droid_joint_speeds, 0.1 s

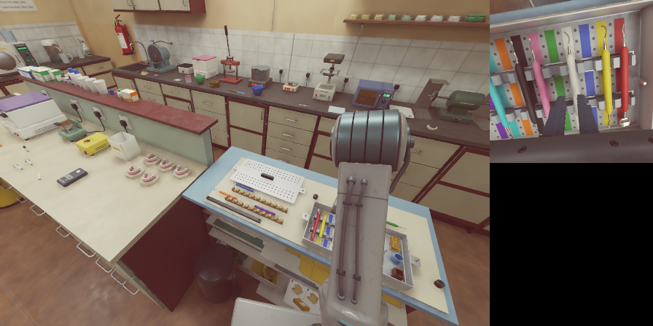R joints -9 33 -32 119 31 36 -23, 475 -128 64, 0 0 -100, 36 93 0, 15. Torso joints 553. Base. Camera 7 165 724, 75 14 -64, 18 -98 0

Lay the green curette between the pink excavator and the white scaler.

[0.00, 0.27, -0.38, -0.36, 0.31, 0.33, 0.52, 0.79, 0.001, 0.000, 0.000, 0.00]
